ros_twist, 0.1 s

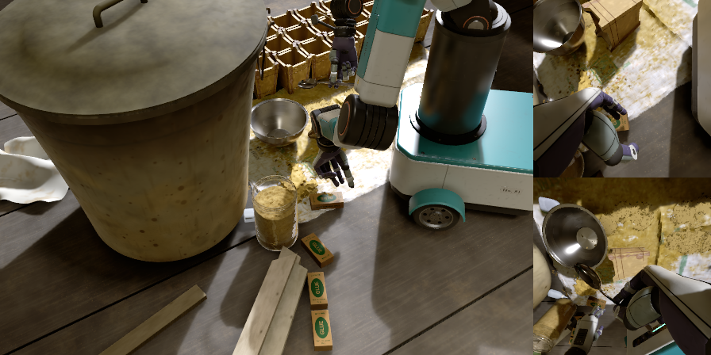R 318 -106 226, 3 95 -30, -10 -30 -95, 0, tips 15 41 121, 24 53 121, 6 55 122, -8 29 64, -17 31 56. L 249 147 87, -49 38 -78, -50 61 61, 53, tips 15 -13 122, 23 -82 123, 6 -82 123, -9 -31 79, -19 -32 71. Camera 186 1193 1204, 18 -67 -72, -98 -21 -4

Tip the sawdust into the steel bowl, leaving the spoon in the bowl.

right_twist: {linear: {x: 0.001, y: -0.001, z: 0.000}, angular: {x: 0.00, y: 0.00, z: 0.00}}
right_gripper: {position: 0.000}
right_thumb: {thumb_x: 0.000, thumb_y: 0.000, thumb_z: 0.000}
right_index: {index_x: 0.000, index_y: 0.000, index_z: 0.000}
right_middle: {middle_x: 0.000, middle_y: 0.000, middle_z: 0.000}
right_ring: {ring_x: 0.000, ring_y: 0.000, ring_z: 0.000}
right_little: {little_x: 0.000, little_y: 0.000, little_z: 0.000}
left_twist: {linear: {x: 0.041, y: -0.013, z: -0.018}, angular: {x: -0.45, y: -0.19, z: -0.49}}
left_gripper: {position: 0.053}
left_thumb: {thumb_x: 0.000, thumb_y: 0.000, thumb_z: 0.000}
left_index: {index_x: 0.000, index_y: 0.000, index_z: 0.000}
left_middle: {middle_x: 0.000, middle_y: 0.000, middle_z: 0.000}
left_ring: {ring_x: 0.000, ring_y: 0.000, ring_z: 0.000}
left_little: {little_x: 0.000, little_y: 0.000, little_z: 0.000}
